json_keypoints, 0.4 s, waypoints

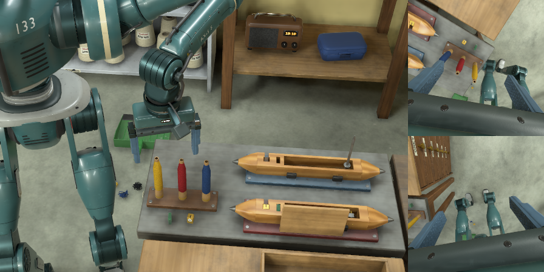R 410 -73 322, 0 0 -100, 0 -100 0, 110. L 355 300 240, 0 0 -100, 0 -100 0, 106. Base. Camera 1151 209 1083, -69 15 -71, 20 98 0
{"right": {"points": [410.4, -72.8, 442.2, 410.4, -7.7, 322.3, 410.3, -137.7, 322.1]}, "left": {"points": [355.3, 300.4, 359.5, 355.4, 237.6, 239.5, 355.2, 363.3, 239.5]}, "base": [0.0, 0.0, 0.000]}

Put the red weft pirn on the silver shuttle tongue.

{"right": {"points": [410.2, -72.4, 442.3, 410.2, -7.4, 322.3, 410.1, -137.4, 322.2]}, "left": {"points": [314.2, 328.8, 318.5, 314.4, 295.0, 198.5, 314.3, 362.7, 198.5]}, "base": [0.0, 0.5, -0.001]}
